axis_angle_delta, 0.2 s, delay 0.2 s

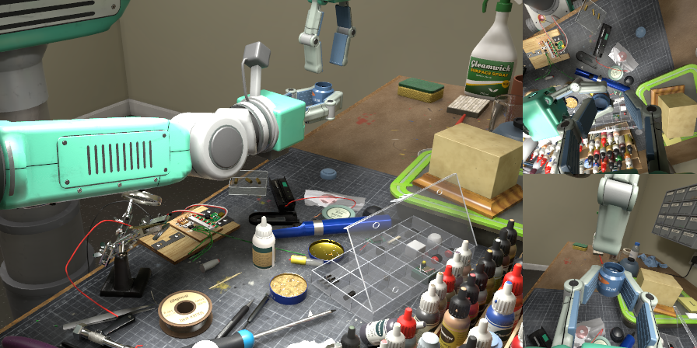R 416 257 195, 0 100 0, 100 0 0, 23. L 405 271 243, -1 0 -100, 7 100 0, 38. Base. Camera 838 -309 440, -61 64 -46, 72 69 0

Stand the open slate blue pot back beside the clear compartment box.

right position: 0.0 0.0 0.0; rotation: -0.10 -1.00 0.02 0.1; gripper: 0.0
left position: 1.0 -1.8 -0.1; rotation: -0.10 -0.12 -0.99 1.8
base: 0.0 0.0 0.0
